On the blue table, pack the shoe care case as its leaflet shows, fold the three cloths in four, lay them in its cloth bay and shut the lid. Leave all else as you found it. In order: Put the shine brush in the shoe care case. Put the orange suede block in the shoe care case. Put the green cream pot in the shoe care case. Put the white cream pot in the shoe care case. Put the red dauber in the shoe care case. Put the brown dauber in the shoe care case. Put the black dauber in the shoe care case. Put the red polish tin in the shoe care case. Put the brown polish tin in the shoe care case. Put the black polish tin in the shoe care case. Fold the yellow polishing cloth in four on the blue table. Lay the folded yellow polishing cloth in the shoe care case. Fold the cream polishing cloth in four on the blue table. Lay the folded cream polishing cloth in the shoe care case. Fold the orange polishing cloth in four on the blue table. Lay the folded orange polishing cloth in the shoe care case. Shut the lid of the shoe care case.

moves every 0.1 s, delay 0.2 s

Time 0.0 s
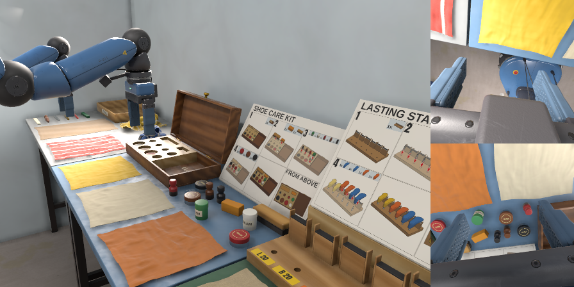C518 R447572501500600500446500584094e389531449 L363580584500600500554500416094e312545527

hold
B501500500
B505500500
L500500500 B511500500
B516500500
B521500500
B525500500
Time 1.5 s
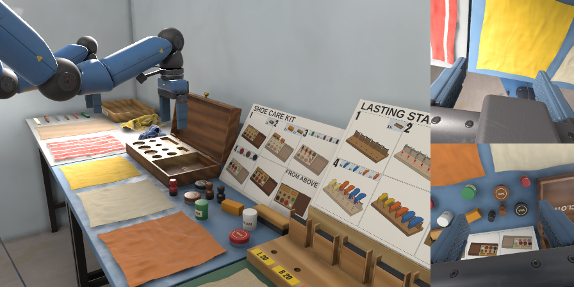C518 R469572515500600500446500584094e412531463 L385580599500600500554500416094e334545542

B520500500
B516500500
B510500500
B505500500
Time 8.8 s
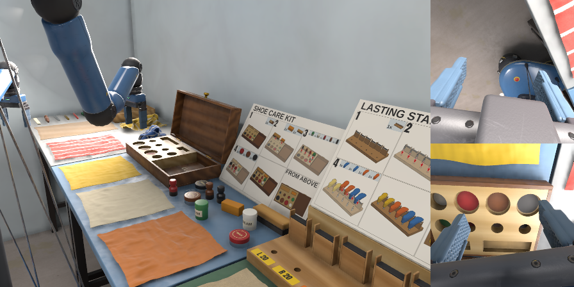C518 R418601616500600500430500571094e407568541 L287605635500600500598500479094e292570558

R507503492500506500500
R504501496
hold
R500500500
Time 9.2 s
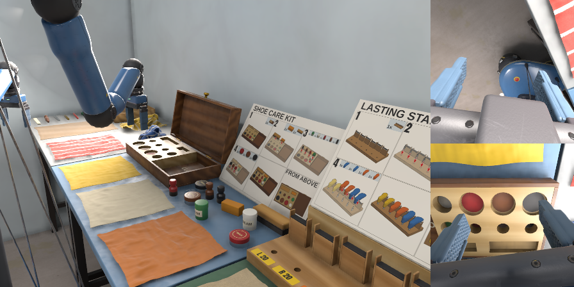C518 R420602614500600500434500575094e407568539 L287605634500600500598500479094e292570558

hold
hold
hold
hold
hold
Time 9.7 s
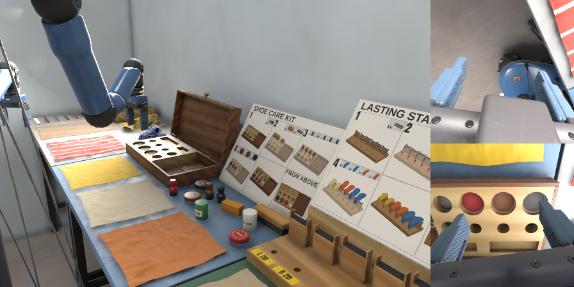C518 R420602614500600500434500575094e407568539 L287605635500600500598500479094e292570558

R500500500
hold
hold
R511503489501506500500
R513503486501507500500
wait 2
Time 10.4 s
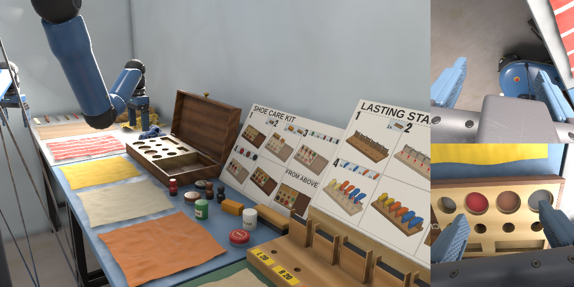C518 R423603611500600501438500578094e408569537 L287605635500600500598500479094e292570558

hold
hold
hold
R507505492500507500500
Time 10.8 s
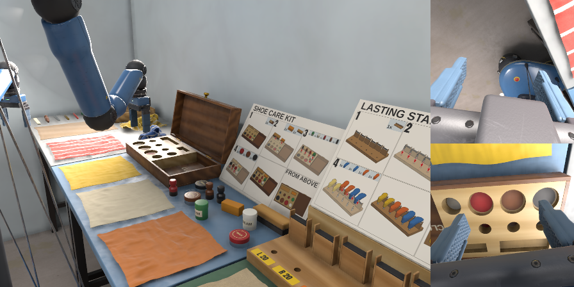C518 R423603610500600501438499579094e408570536 L287605635500600500598500479094e292570558

R514509485500514500500
R517511482500516500500
R517511482500515500500
R517511483500515500500
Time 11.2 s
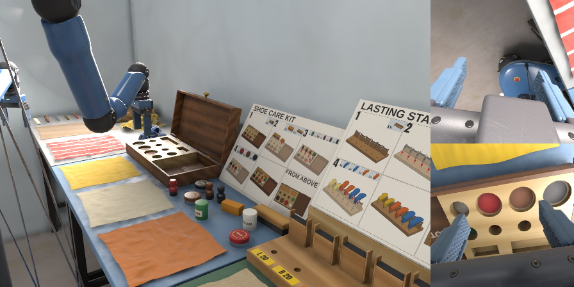C518 R427605606500600501449500586094e408571533 L287605635500600500598500479094e292570558

R516510484500516500500
R516511483499516500500
R515510484499514500500
R510506490500509500500
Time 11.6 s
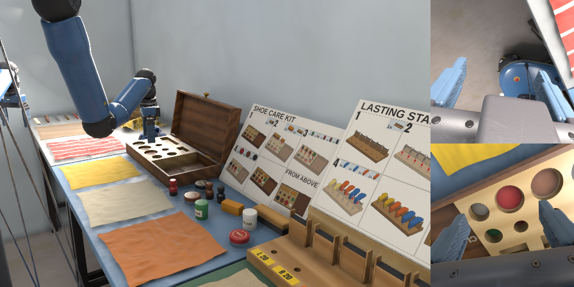C518 R434610599500600500471500596094e409573527 L287605635500600500598500479094e292570558

hold
R500500500
hold
hold
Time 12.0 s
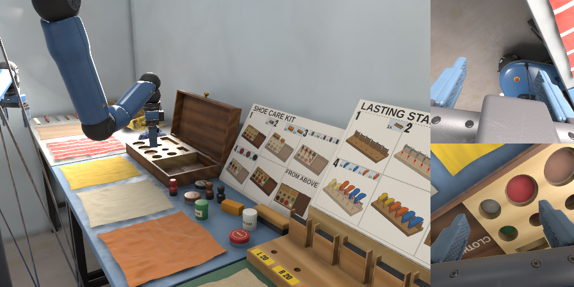C518 R438612595500600500482500598094e410574523 L287605634500600500598500479094e292570558

hold
R513500484500506500500
R525501469500513500500
R530502463500516500500
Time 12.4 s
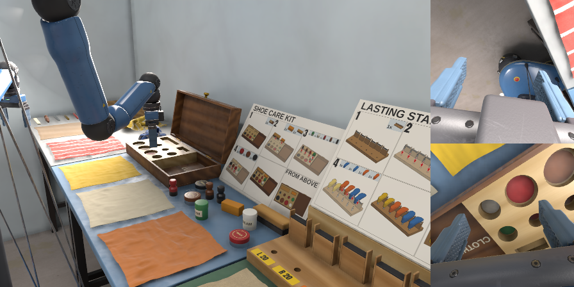C518 R438612595500600500483500599094e410574523 L287605635500600500598500479094e292570558

R530502464500517500500
R530502464499517500500
R529502464499516499500
R530501464500516499500
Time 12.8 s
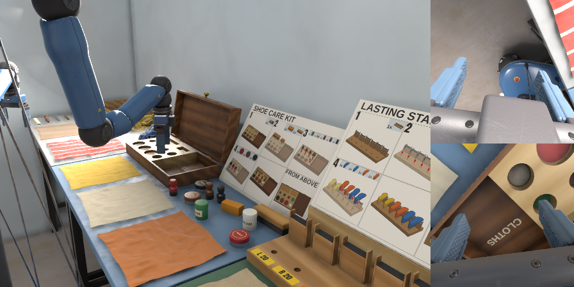C518 R452613579499600500508500600094e410576515 L287605634500600500598500479094e292570558

R530502464500516500500
R530501464499516500500
R529502464499516500500
R529502464500516499500
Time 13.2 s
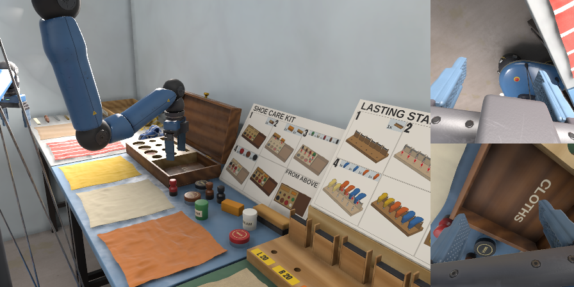C518 R465614563500600500532500595094e410577509 L287605635500600500598500479094e292570558

R529502465500516499500
R530501465499516500500
R528501467499514500500
R517501479499509499500
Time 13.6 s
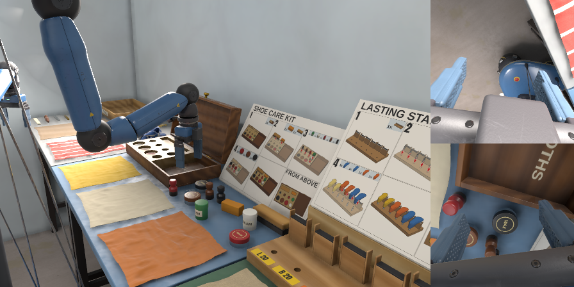C518 R478615547500600500554500584094e412577506 L287605634500600500598500479094e292570558

hold
R500499500500500500500
R500499501
hold
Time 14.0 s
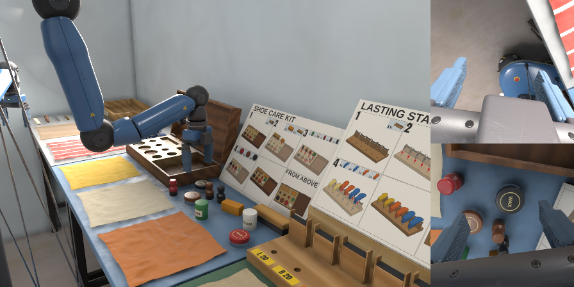C518 R484615540500600500563500577094e414577505 L287605634500600500598500479094e292570558

R502500498
R513500486500503500500
R524500474500506500500
R529501468500507500500
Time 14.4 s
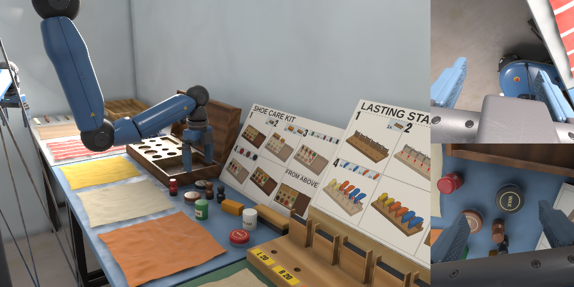C518 R485615539500600500563500577094e415577506 L287605635500600500598500479094e292570558

R530501467500507499500
R530500467500507499500
R529500467499507500500
R529501468499507500500
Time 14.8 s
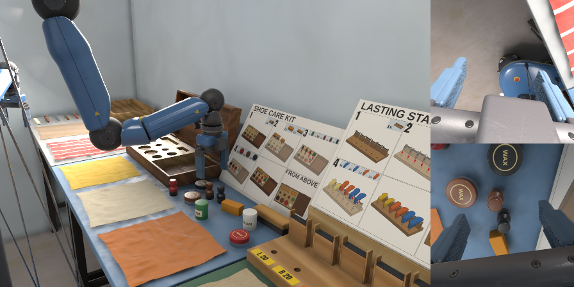C518 R497616525500600500571500570094e421576505 L287605634500600500598500479094e292570558

R529501468500506500500
R530500468500507499500
R530500468500507499500
R529500467499507500500
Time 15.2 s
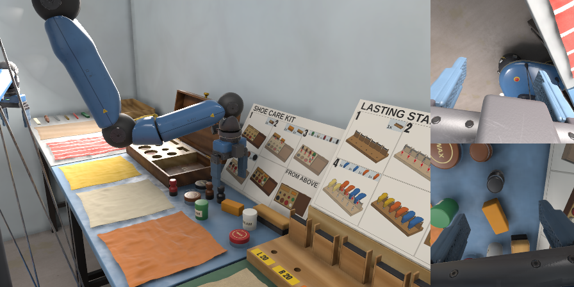C518 R510616510500600500578500562094e431573502 L287605635500600500598500479094e292570558

R527500470499506500500
R517500482500504499500
R506499494
hold
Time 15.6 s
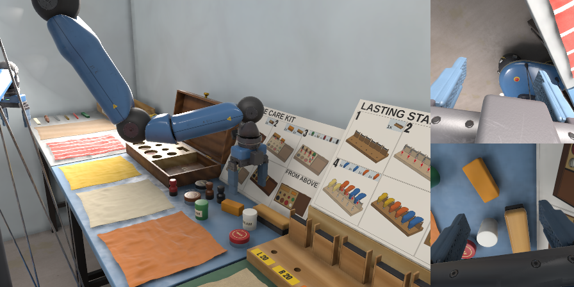C518 R522617497500600500584500554094e443568498 L287605634500600500598500479094e292570558

hold
R499500500
hold
R500500500
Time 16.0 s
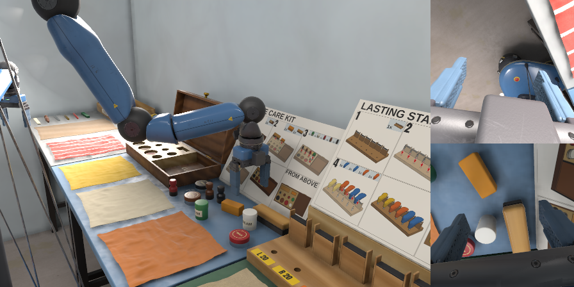C518 R523616497500600500584500554094e444567498 L287605635500600500598500479094e292570558

R500500501
R500500501
hold
hold
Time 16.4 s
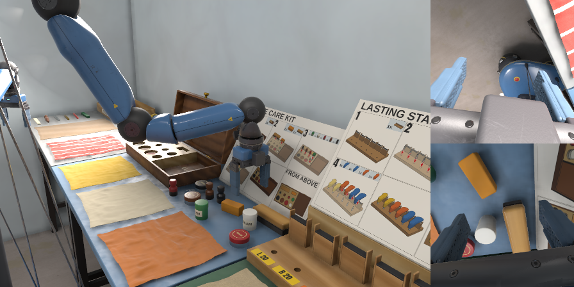C518 R523617497500600500584500554094e443567498 L287605634500600500598500479094e292570558

R509500491500499500490
R518502481500499500470
R524505474500499501500
R527508472500498501468
R525513474
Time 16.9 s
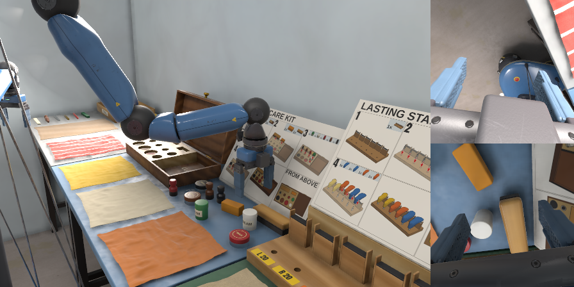C518 R527617493501600500584500555086e447565496 L287605635500600500598500479094e292570558

R520519479
R512522488
R505522496
R501519500
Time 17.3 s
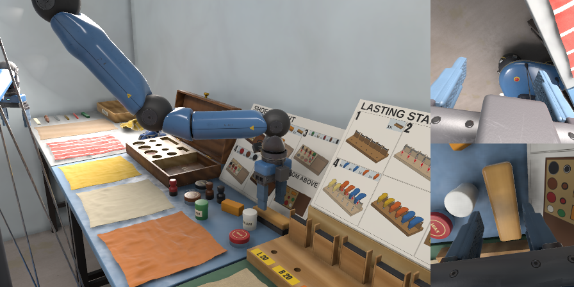C518 R537623482499600500583501556054e459557491 L287605634500600500598500479094e292570558

R500515500
R500508500
hold
hold
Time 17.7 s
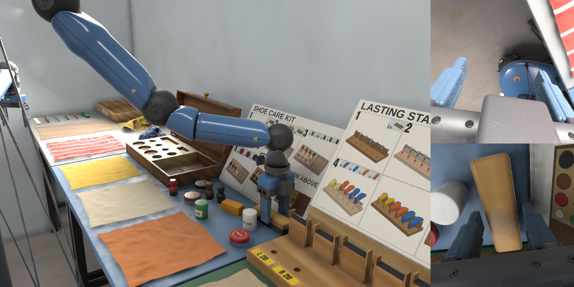C518 R539632481499600500583501556054e462554491 L287605635500600500598500479094e292570558

hold
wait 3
R500499501
hold
hold
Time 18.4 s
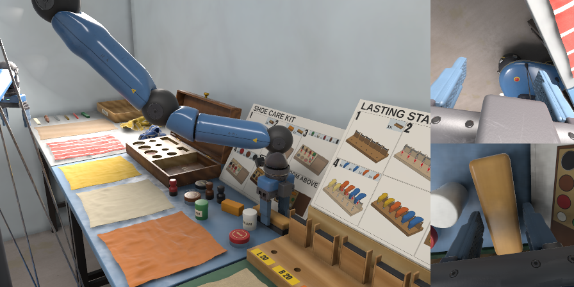C518 R539632481500600500583500556054e462554491 L287605634500600500598500479094e292570558

hold
R500500499500499500492
hold
hold
hold
